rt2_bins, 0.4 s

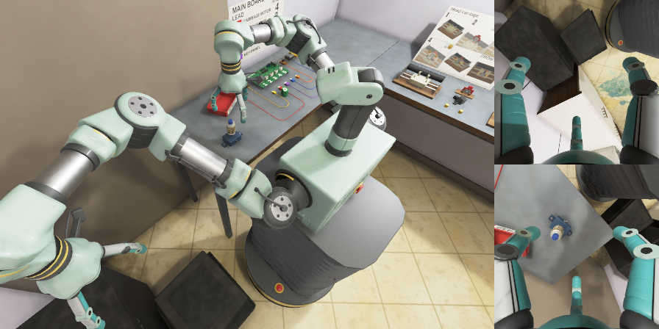R 405 33 246, 0 0 -100, -26 97 0, 120, tips 0 -68 147, 59 34 147, -59 34 147. L 165 589 278, 0 0 -100, 0 -100 0, 142, tips 0 82 147, 71 -41 147, -71 -41 147. Base. Camera -96 426 787, 43 -39 -81, -68 -74 -1

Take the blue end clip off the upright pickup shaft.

0 160 119 92 128 129 217 91 128 135 129 119 122 128 137 122 128 128 128 128 128 128 128 0 128 128 128 128 128 128 128 128 128 128 128 128
